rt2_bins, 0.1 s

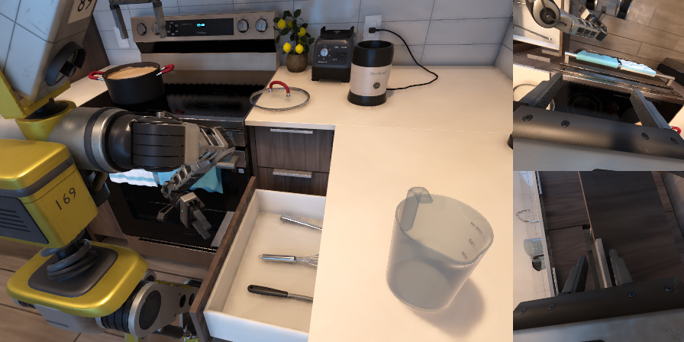R 210 -174 707, -57 -79 -22, 4 25 -97, 36. L 404 -4 1235, 0 0 -100, 0 100 0, 110. Camera -374 -545 1382, 78 26 -57, 26 -96 -8

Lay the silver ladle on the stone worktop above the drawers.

0 135 127 137 131 117 124 171 128 128 128 128 128 128 0
